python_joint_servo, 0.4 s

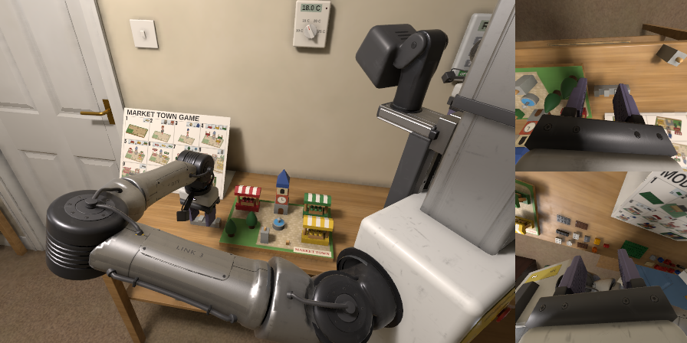R joints 30 119 14 130 141 -104 53, 214 -366 369, 0 0 -100, -19 -98 0, 51. L joints 119 52 -124 112 -77 74 0, 483 280 113, 0 -1 -100, 80 60 0, 44. Torso joints 422. Base. Camera -107 451 676, 71 -42 -56, -50 -86 1
right.servo_j([0.528, 2.073, 0.245, 2.266, 2.457, -1.823, 0.932])
right.gripper.move(0.051)
left.servo_j([2.075, 0.911, -2.157, 1.951, -1.343, 1.299, -0.007])
left.gripper.move(0.044)
torso.move(0.422)
base.move(0.000, 0.000, 0.000)

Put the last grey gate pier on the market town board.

right.servo_j([0.527, 2.074, 0.246, 2.266, 2.458, -1.824, 0.931])
left.servo_j([1.976, 0.976, -2.133, 1.662, -1.363, 1.333, -0.472])
